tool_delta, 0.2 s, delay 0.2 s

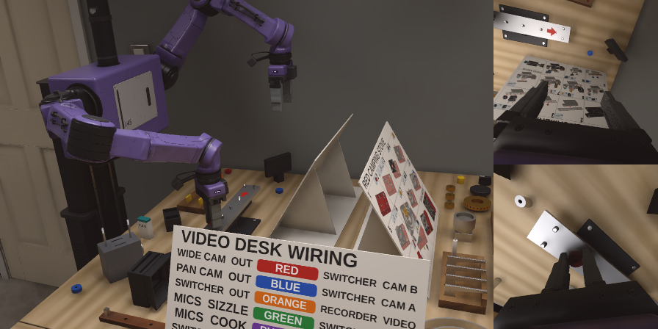R -142 662 1244, 0 100 0, -48 0 88, 26. L 79 414 1514, 0 100 0, 38 0 93, 94. Base. Camera 755, -3 37 93, 100 8 0

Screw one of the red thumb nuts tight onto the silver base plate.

R499499501500500626490 L499500500 B500500500
